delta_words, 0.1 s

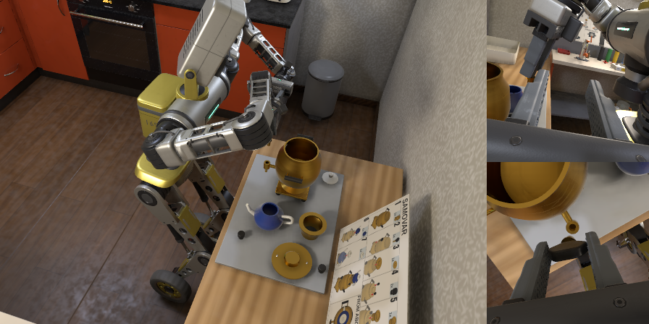R 134 959 1032, 21 97 -15, -58 0 -81, 37. L 138 925 1193, -37 -12 -92, -93 0 37, 40. Base. Camera 1202, 3 73 69, 100 -5 0

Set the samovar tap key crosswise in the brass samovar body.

R right 3 down 46 near 3 ccw 15 close 37 L right 0 B500500500
